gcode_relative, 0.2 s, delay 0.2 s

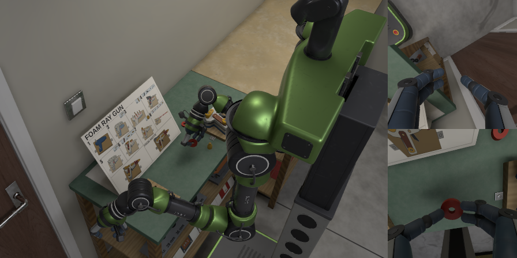R 422 -74 76, 1 1 -100, -12 -99 -2, 26, tips 0 -22 129, 12 21 131, -12 21 130. L 420 459 136, 23 11 -97, 55 80 22, 30, tips 0 24 146, 12 -24 146, -12 -23 146. Base. Camera -106 829 1281, 34 -59 -73, -85 -53 3

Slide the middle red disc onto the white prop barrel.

T1 G91 G1 X3.2 Y-49.7 Z11.0 A-0.1 B-0.4 C-11.7 S11.2
T2 G91 G1 X0.0 Y0.0 Z0.0 A0.0 B0.0 C0.0 S30.5
